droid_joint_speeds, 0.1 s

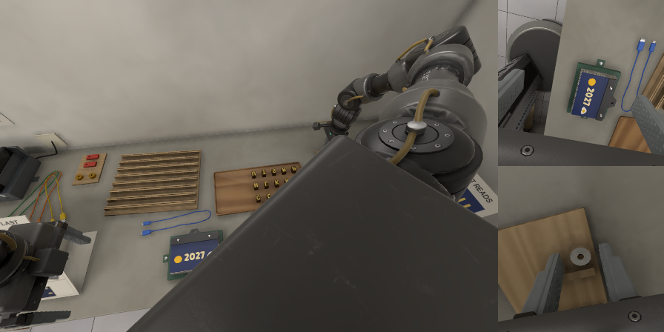R joints 69 84 -122 81 -37 5 -142, 268 -686 31, 0 0 -100, 79 -61 0, 37. L joints 123 18 -117 140 -57 9 81, 356 148 319, 0 0 -100, 81 -59 0, 110. Torso joints 902. Base. Head -44 56. Camera 101 -50 735, 40 -39 -83, -69 -72 0

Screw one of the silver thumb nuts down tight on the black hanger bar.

[-0.05, -0.04, -0.01, -0.04, 0.06, 0.02, 0.02, 0.66, 0.00, 0.00, 0.00, 0.00, 0.00, 0.00, 0.00, 0.00, 0.000, 0.000, 0.000, 0.00, 0.00, 0.00]
